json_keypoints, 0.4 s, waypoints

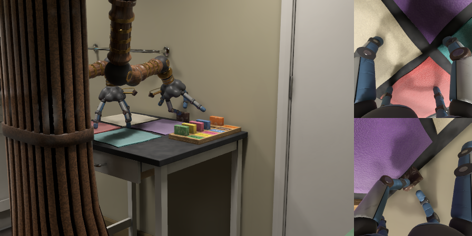R 714 53 891, 54 0 -84, 84 0 54, 31, tips 0 -25 178, 143 0 160, 0 25 178, -146 0 158. L 428 253 843, 0 0 -100, 0 -100 0, 195, tips 0 110 179, 110 0 179, 0 -110 179, -110 0 179. Base. Camera -1085 -1469 1327, 74 64 -20, 65 -76 0
{"right": {"points": [649.9, 53.0, 991.8, 693.0, 52.6, 876.9, 736.0, 52.8, 904.4], "thumb": [0.0, -25.1, 178.3], "index": [142.9, 0.0, 160.4], "middle": [-0.1, 25.5, 178.4], "ring": [-146.0, 0.0, 157.7]}, "left": {"points": [428.5, 253.6, 962.5, 428.2, 145.6, 842.7, 428.2, 361.0, 842.3], "thumb": [0.0, 109.8, 178.8], "index": [109.9, 0.0, 178.8], "middle": [0.0, -109.9, 178.8], "ring": [-109.8, 0.0, 178.8]}, "base": [0.0, 0.0, 0.000]}

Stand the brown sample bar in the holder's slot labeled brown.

{"right": {"points": [652.1, 53.8, 980.8, 697.2, 54.0, 866.5, 741.0, 54.6, 896.0], "thumb": [0.0, -26.1, 178.4], "index": [146.9, 0.0, 156.4], "middle": [-0.1, 26.5, 178.5], "ring": [-146.9, 0.0, 157.3]}, "left": {"points": [428.4, 253.5, 962.5, 428.3, 145.6, 842.7, 428.3, 361.0, 842.4]}}
